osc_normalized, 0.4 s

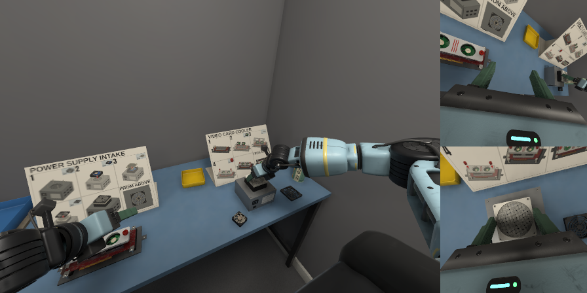R 552 -420 135, 53 0 -85, 1 -100 0, 79. L 465 112 233, 68 -37 -63, -8 -90 44, 73. Base. Camera 119 -37 602, 80 -36 -48, -40 -91 0

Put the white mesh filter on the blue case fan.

[0.000, -0.001, -0.033, 0.000, 0.000, 0.000, -0.26, 0.000, 0.000, 0.000, 0.000, 0.000, 0.000, -0.33, 0.000, 0.000, 0.000]
